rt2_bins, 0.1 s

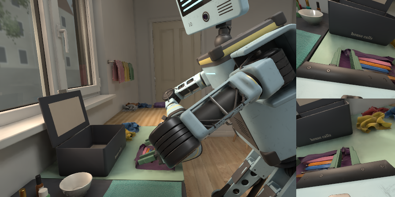R 466 -92 33, 93 0 -36, 0 -100 -1, 25. L 465 95 31, 93 0 -36, 0 -100 0, 27. Base. Camera 332 792 389, 13 -98 -14, -99 -13 -5

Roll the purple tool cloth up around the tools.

0 125 127 131 128 133 128 197 124 129 131 128 133 128 186 128 128 128
